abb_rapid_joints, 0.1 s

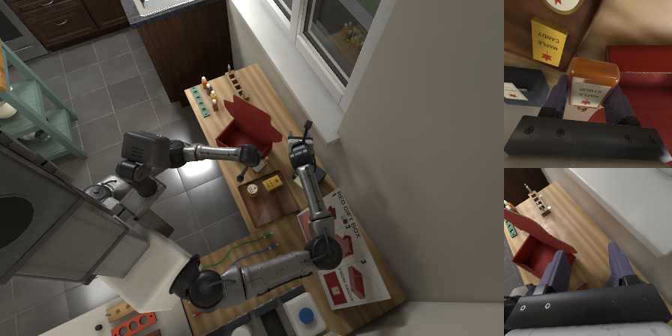R joints 79 42 -76 92 59 -42 -153, 698 -163 327, 73 43 -53, 51 -86 0, 56. L joints 59 7 -69 81 44 -89 50, 577 -45 125, 28 -7 -96, 24 97 0, 52. Torso joints 417. Base. Camera 114 -374 1333, 33 26 -91, 57 -82 -3
T_ROB_R: MoveAbsJ [78.7,41.8,-75.8,92.0,58.9,-42.3,-152.8], vmax, fine, tool0;
T_ROB_R: g_MoveTo 55.8;
T_ROB_L: MoveAbsJ [59.4,7.0,-68.9,80.8,43.8,-88.9,50.1], vmax, fine, tool0;
T_ROB_L: g_MoveTo 51.8;
Set_torso [416.6];
Set_base [0.0,0.0,0.0];

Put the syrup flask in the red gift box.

T_ROB_R: MoveAbsJ [80.2,42.9,-77.9,92.4,66.7,-47.3,-158.4], vmax, fine, tool0;
T_ROB_R: g_MoveTo 54.0;
T_ROB_L: MoveAbsJ [60.3,9.6,-66.4,76.9,44.3,-87.7,49.1], vmax, fine, tool0;
T_ROB_L: g_MoveTo 41.8;
Set_base [0.2,-0.1,0.0];
